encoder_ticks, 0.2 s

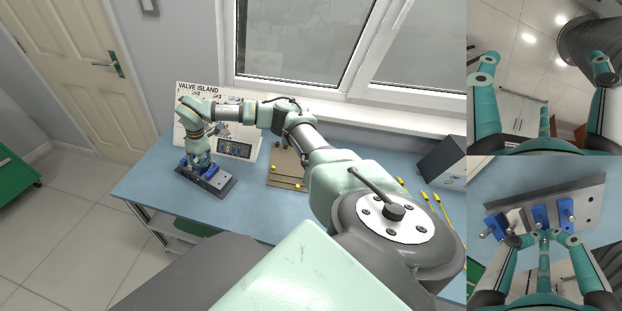R joints 74 40 -79 91 -138 109 38, 537 -238 860, 1 0 -100, -92 40 -1, 0, tips 0 -7 146, 7 4 146, -8 4 147. L joints -12 120 28 132 -88 96 -69, 310 330 1097, 0 0 -100, 0 -100 0, 142, tips 0 82 147, 71 -41 147, -71 -41 147. Torso joints 356. Base. Head -38 46. Camera 89 -49 1392, 55 -43 -72, -61 -79 0
2886,2508,1150,3085,477,3291,2480,0,0,-7,146,7,4,146,-8,4,147,1912,3419,2366,3547,1050,3138,1260,142,0,82,147,71,-41,147,-71,-41,147,356,0,0,2048,1618,2568

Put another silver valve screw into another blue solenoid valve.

2882,2509,1151,3086,475,3288,2482,0,0,-4,145,0,1,142,-1,2,143,1912,3419,2366,3547,1050,3138,1260,142,0,82,147,71,-41,147,-71,-41,147,356,0,0,2048,1619,2568
